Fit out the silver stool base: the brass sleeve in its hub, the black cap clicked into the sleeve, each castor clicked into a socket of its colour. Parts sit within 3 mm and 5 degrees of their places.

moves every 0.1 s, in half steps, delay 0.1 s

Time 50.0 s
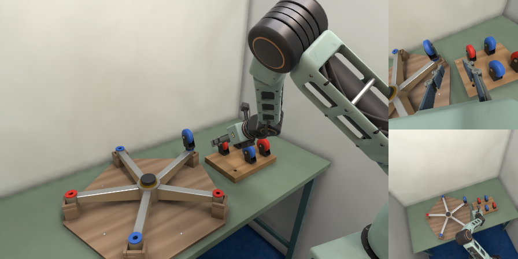C527 R536618464464562570589500546058e539511359

R598534505504496502500e503540571
R598538507504490502500
R596542508504486502500
R589544512502484502500
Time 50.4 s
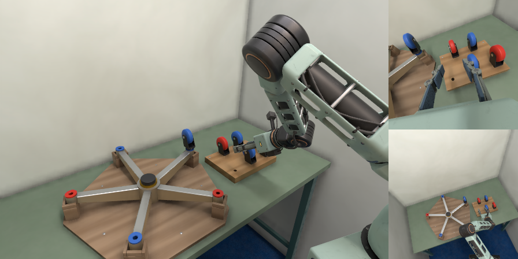C527 R557626465460559570587500550058e540519374

R577546516502484502500e540570598
R562546518502486502500e536570581
R536538519
R512526516
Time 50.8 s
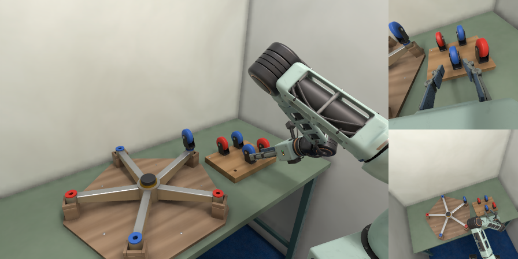C527 R573636469451557566581500559058e548533395

R499514510
hold
R500500502
hold
R500500500
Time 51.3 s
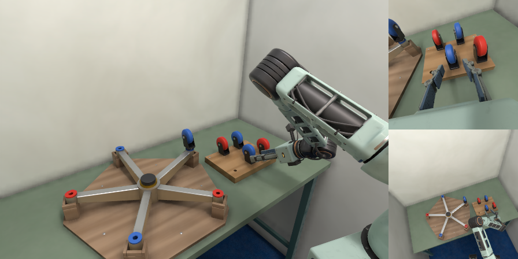C527 R573638471451557566581500559058e550537399

R500500500500498500500
hold
hold
R486512514
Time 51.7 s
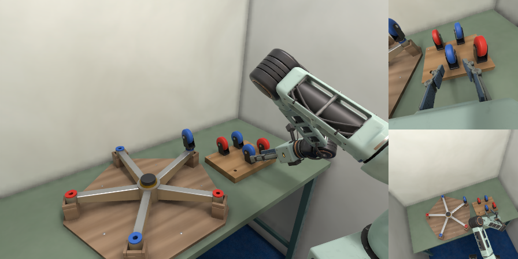C527 R573638471451557566580500560058e550537399

R472524529
R474526531
R483520524e494520503
R490512515e494514501
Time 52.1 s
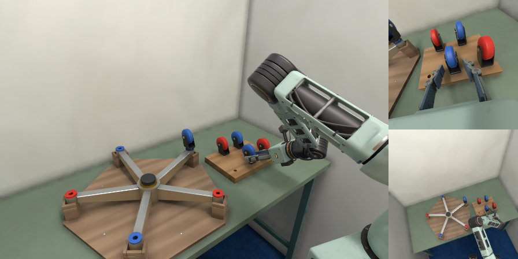C527 R569643476451557566580500560058e550540400

R493506505e496506499
hold
hold
R500500500500500500460
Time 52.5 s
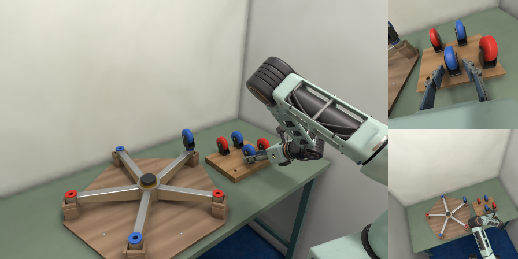C527 R568644477451557566580500560058e549542400

R500500500500500500460
R500500500500500500460
R500500500500500500460
R500500500500500500466
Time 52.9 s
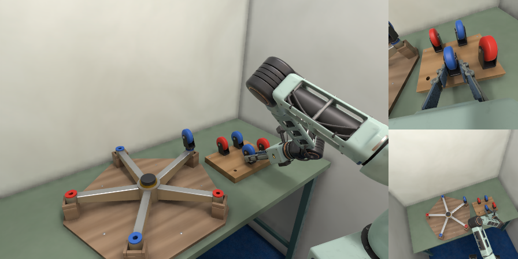C527 R568644477451557566580500560034e549542400

hold
hold
hold
hold
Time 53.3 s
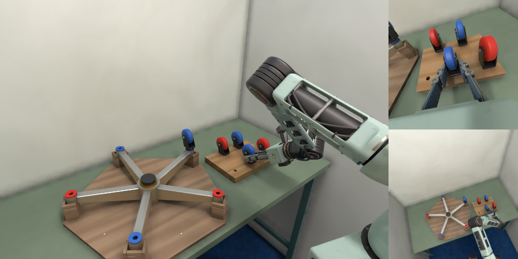C527 R568644477451557566580500560034e549542400

hold
R500486500
R500468500
R500452500
R500440502e495456475
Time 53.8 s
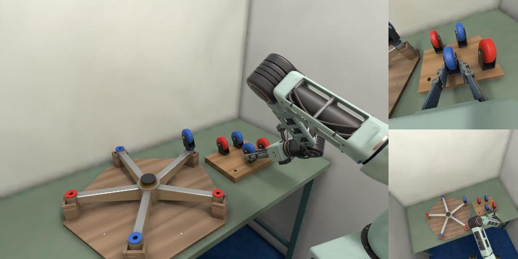C527 R568641477451557566580500560033e549539399

R494420503502502500500
R483404506502504500500
R466404512500504500500e494422439
R448414515500504500500e488438434
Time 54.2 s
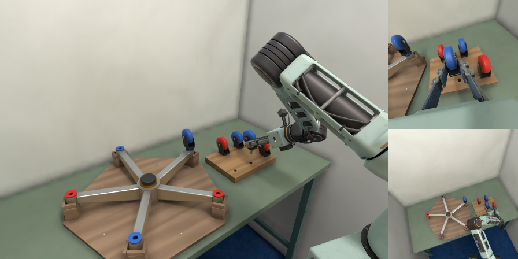C527 R566624478452557567581500558033e549525391

R429430521500504500500e486452438
R418444526502504500500
R410458529502504500500
R404474528500504500500
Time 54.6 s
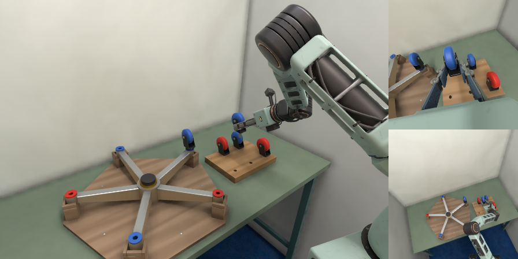C527 R552609483454557568583500556033e546514377

R399484529e475508473
R399492529502502502500e472520482
R399498529502502502500e473524488
R402500528
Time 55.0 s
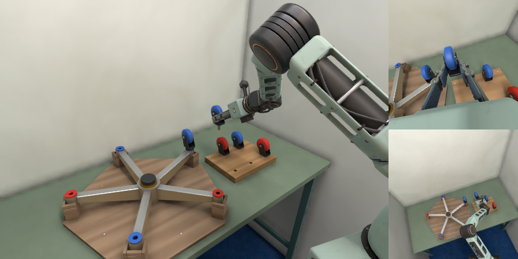C527 R530605489456558569584500554033e541515371

R400504525
R400506523
R399506519
R399506515500498500500e485530510
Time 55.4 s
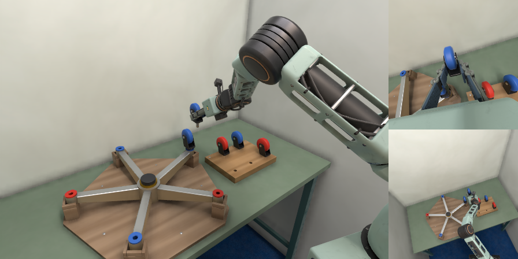C527 R508605496456557569585500553033e538520372

R400506509500496500500
R397506505
R397506499500496502500
R398506493500494502500e494530517
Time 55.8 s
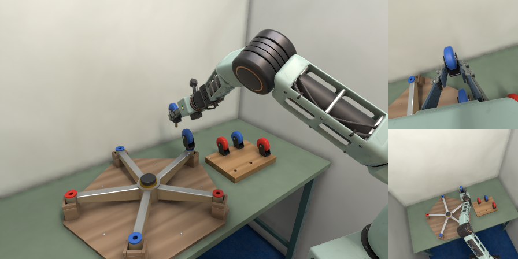C527 R486606498456558569584500555033e535526375

R401506487500492500500e485538508
R398506477500492500500e472548494
R400508465500494502500
R401508457500494502500
